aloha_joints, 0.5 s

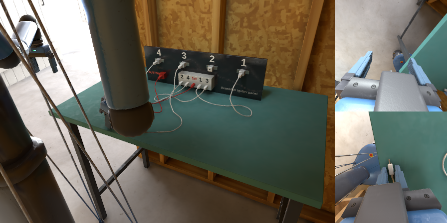R joints -29 -20 110 14 -76 -44, 303 -31 19, 10 32 -94, 95 -31 0, 22. L joints 22 27 78 0 -104 -22, 557 407 131, 0 0 -100, 0 -100 0, 94. Torso joints 804. Base. Camera -411 -448 546, 82 21 -53, 21 -98 -7
[0.382, 0.470, 1.353, 0.000, -1.823, -0.382, 1.00, -0.513, -0.345, 1.920, 0.242, -1.325, -0.776, 0.23, 0.804, 0.000, 0.000, 0.000]

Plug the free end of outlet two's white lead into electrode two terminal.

[0.382, 0.470, 1.353, 0.000, -1.823, -0.382, 1.00, -0.511, -0.344, 1.919, 0.243, -1.326, -0.780, 0.00, 0.804, 0.000, 0.000, 0.000]
